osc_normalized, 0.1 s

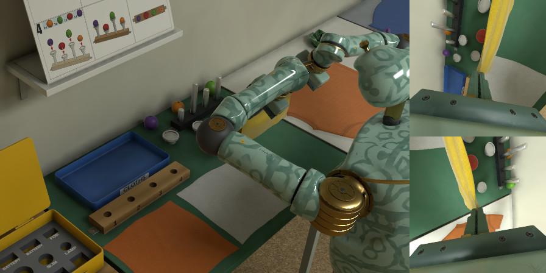R 523 -206 202, 49 -1 -87, 87 -1 49, 2. L 524 3 205, 51 1 -86, -86 1 -51, 2. Base. Camera -244 1181 1172, 49 -63 -60, -75 -66 7

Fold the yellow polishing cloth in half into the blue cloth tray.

[0.000, 0.000, 0.000, 0.000, 0.000, 0.000, 1.00, 0.000, 0.000, 0.000, 0.000, 0.000, 0.000, 1.00, 0.013, 0.066, 0.000]
